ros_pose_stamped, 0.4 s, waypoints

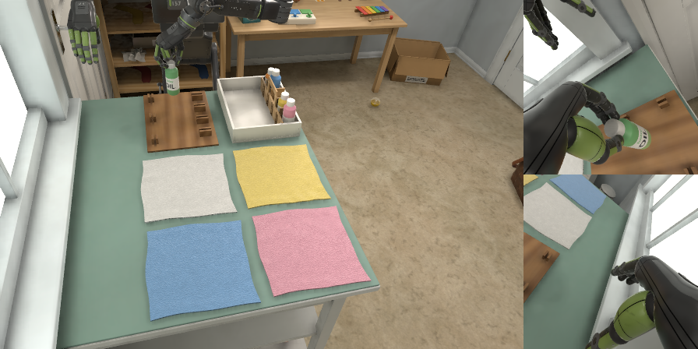R 500 -299 1061, 0 0 -100, 100 0 0, 96, tips 15 -12 123, 21 106 124, 4 106 125, -13 107 122, -28 104 102. L 469 -81 995, 1 1 -100, -20 98 0, 19, tips 15 -30 124, 24 -64 125, 7 -65 125, -10 -43 56, -22 -42 51. Base. Camera 1691 -54 1682, -69 18 -70, 18 98 7
right_pose: {position: {x: 0.4999, y: -0.2989, z: 1.0615}, orientation: {x: -0.707, y: -0.707, z: 0.000, w: 0.002}}
right_gripper: {position: 0.0960}
right_thumb: {thumb_x: 0.0149, thumb_y: -0.0121, thumb_z: 0.1231}
right_index: {index_x: 0.0211, index_y: 0.1056, index_z: 0.1242}
right_middle: {middle_x: 0.0039, middle_y: 0.1063, middle_z: 0.1253}
right_ring: {ring_x: -0.0126, ring_y: 0.1067, ring_z: 0.1216}
right_little: {little_x: -0.0282, little_y: 0.1044, little_z: 0.1022}
left_pose: {position: {x: 0.4688, y: -0.0809, z: 0.9949}, orientation: {x: -0.100, y: 0.995, z: 0.002, w: 0.003}}
left_gripper: {position: 0.0190}
left_thumb: {thumb_x: 0.0153, thumb_y: -0.0304, thumb_z: 0.1235}
left_index: {index_x: 0.0235, index_y: -0.0643, index_z: 0.1249}
left_middle: {middle_x: 0.0066, middle_y: -0.0646, middle_z: 0.1246}
left_ring: {ring_x: -0.0099, ring_y: -0.0431, ring_z: 0.0558}
left_little: {little_x: -0.0218, little_y: -0.0417, little_z: 0.0507}
base: {forward: 0.0000, left: 0.0000, turn_left: 0.000}

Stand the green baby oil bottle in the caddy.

right_pose: {position: {x: 0.4999, y: -0.2987, z: 1.0615}, orientation: {x: -0.707, y: -0.707, z: 0.000, w: 0.002}}
right_thumb: {thumb_x: 0.0149, thumb_y: -0.0120, thumb_z: 0.1231}
left_pose: {position: {x: 0.4703, y: -0.0451, z: 1.0286}, orientation: {x: -0.136, y: 0.991, z: 0.002, w: -0.001}}
left_gripper: {position: 0.0043}
left_thumb: {thumb_x: 0.0171, thumb_y: -0.0477, thumb_z: 0.1172}
left_index: {index_x: 0.0219, index_y: -0.0545, index_z: 0.1219}
left_middle: {middle_x: 0.0062, middle_y: -0.0548, middle_z: 0.1206}
left_ring: {ring_x: -0.0100, ring_y: -0.0433, ring_z: 0.0557}
left_little: {little_x: -0.0210, little_y: -0.0409, little_z: 0.0513}
